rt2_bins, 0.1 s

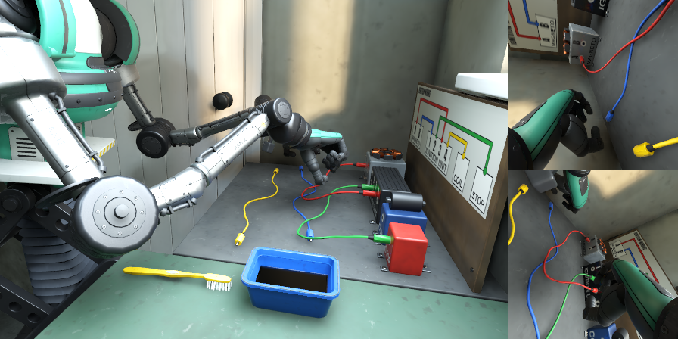R 571 -23 81, 46 -12 -88, 66 70 25, 14, tips 17 26 107, 17 68 108, 6 43 74, -9 40 66, -21 39 60. L 573 273 45, 15 64 -75, -97 23 0, 14, tips 17 -26 107, 17 -67 108, 6 -43 74, -10 -40 66, -22 -39 60. Base. Camera 327 -691 329, 10 94 -32, 99 -10 1

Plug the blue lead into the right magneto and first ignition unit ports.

0 121 128 126 128 134 115 217 128 128 128 128 128 128 128 128 128 128 128 128 128 128 128 128 128 128 128 128 128 216 128 128 128 128 128 128 128 128 128 128 128 128 128 128 128 128 128 128
